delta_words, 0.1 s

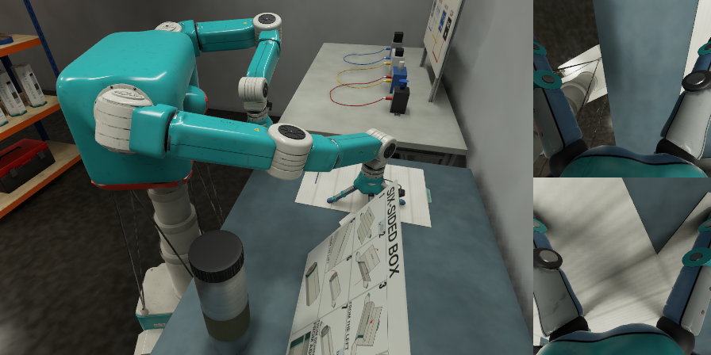R 275 642 694, 0 100 0, -100 0 7, 126, tips 0 -105 99, 104 0 100, 0 104 100, -104 0 100. L -23 549 879, 10 99 13, 91 -14 40, 126, tips 0 105 99, 104 0 100, 0 -103 102, -104 0 100. Base. Camera 1430, -1 60 80, 100 2 0

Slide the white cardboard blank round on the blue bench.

R down 4 tipaway 0t500500500i502500498m500502498r498500498 L right 1 tipaway 0t500500500i501500499m500498497r499500499 B494500499
